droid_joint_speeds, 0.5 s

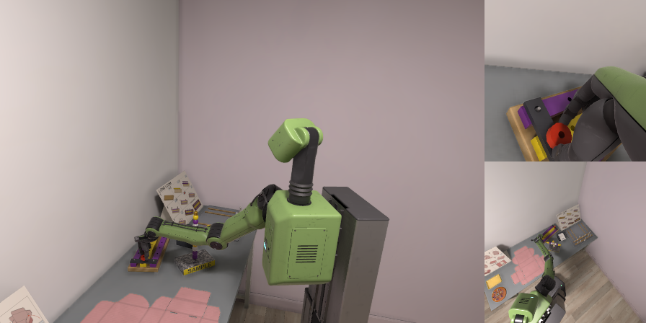R joints 32 31 59 -68 47, 589 -517 73, 1 0 -100, 53 -85 0, 13, tips 11 27 124, 18 65 125, 7 44 71, -10 41 64. Torso joints 738. Base. Camera 320 745 895, -13 -96 -26, -99 12 6

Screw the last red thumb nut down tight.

[0.00, 0.00, 0.00, 0.00, 0.00, 0.78, -0.015, -0.035, 0.006, 0.005, 0.034, 0.007, 0.000, 0.000, 0.000, 0.000, 0.000, 0.000, 0.000, 0.000, 0.000, 0.000]
